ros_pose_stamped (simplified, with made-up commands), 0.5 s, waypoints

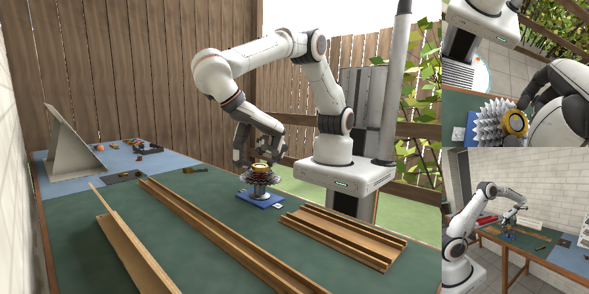R 575 56 91, 0 1 -100, -91 41 0, 28, tips 22 33 154, 24 100 156, 9 64 89, -14 61 80, -31 59 72. Base. Camera 1059 499 302, -60 -77 -22, -78 62 -2
pose: {position: {x: 0.5748, y: 0.0563, z: 0.0907}, orientation: {x: -0.542, y: 0.841, z: 0.003, w: 0.001}}
gripper: {position: 0.0279}
thumb: {thumb_x: 0.0224, thumb_y: 0.0330, thumb_z: 0.1543}
index: {index_x: 0.0238, index_y: 0.1005, index_z: 0.1562}
middle: {middle_x: 0.0092, middle_y: 0.0641, middle_z: 0.0893}
ring: {ring_x: -0.0143, ring_y: 0.0606, ring_z: 0.0798}
little: {little_x: -0.0312, little_y: 0.0592, little_z: 0.0723}
base: {forward: 0.0000, left: 0.0000, turn_left: 0.000}

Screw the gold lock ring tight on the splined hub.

pose: {position: {x: 0.5729, y: 0.0574, z: 0.0903}, orientation: {x: -0.878, y: 0.479, z: 0.000, w: 0.001}}
thumb: {thumb_x: 0.0225, thumb_y: 0.0339, thumb_z: 0.1544}
index: {index_x: 0.0238, index_y: 0.1001, index_z: 0.1561}
middle: {middle_x: 0.0092, middle_y: 0.0617, middle_z: 0.1031}
ring: {ring_x: -0.0139, ring_y: 0.0556, ring_z: 0.0899}
little: {little_x: -0.0304, little_y: 0.0563, little_z: 0.0812}
base: {forward: 0.0005, left: 0.0005, turn_left: 0.001}
